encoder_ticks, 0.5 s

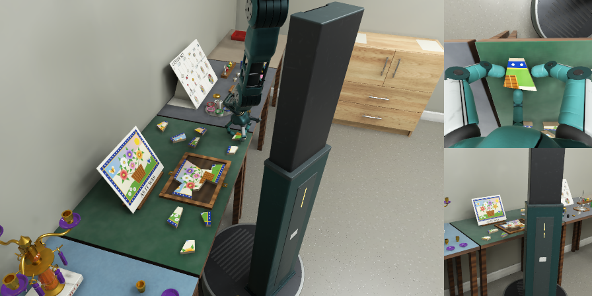R joints 30 11 52 -46 -51 -93, 351 -228 8, 0 0 -100, 1 100 0, 50, tips 0 -33 138, 29 17 138, -29 17 138. Torso joints 835. Base. Camera -512 751 952, 56 -55 -62, -69 -72 2
2390,2171,2636,1520,1470,995,50,0,-33,138,29,17,138,-29,17,138,835,0,0,2048

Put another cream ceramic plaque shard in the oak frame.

2390,2172,2635,1520,1471,996,40,0,-28,136,24,14,136,-25,15,136,835,0,0,2048
